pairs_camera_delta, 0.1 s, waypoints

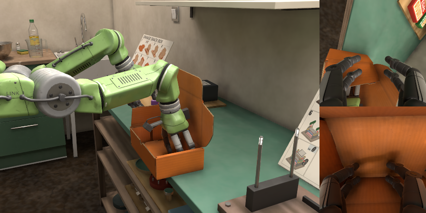R 62 142 964, 21 89 40, -37 -31 88, 62, tips 18 -39 147, 18 40 147, -18 39 146, -18 -39 146. L -31 -12 1093, 52 76 39, 58 -65 50, 56, tips 18 36 146, 18 -36 147, -18 -34 147, -18 36 147. Base. Camera 470, -1 -95 -32

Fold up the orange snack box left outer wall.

R: position x=-2 y=+17 z=+2 rotation rx=-1.0 ry=+0.0 rz=-0.4 grip=-14 thumb thumb_x=+0 thumb_y=+5 thumb_z=-1 index index_x=+0 index_y=-7 index_z=+1 middle middle_x=+0 middle_y=+1 middle_z=+1 ring ring_x=+0 ring_y=+1 ring_z=+0 | L: position x=-4 y=+25 z=+6 rotation rx=-8.2 ry=-13.3 rz=+1.8 thumb thumb_x=+0 thumb_y=+0 thumb_z=+0 index index_x=+0 index_y=+0 index_z=-1 middle middle_x=+0 middle_y=-2 middle_z=+0 ring ring_x=+0 ring_y=-1 ring_z=+0 | base forward=+0 left=-1 turn_left=+0.0
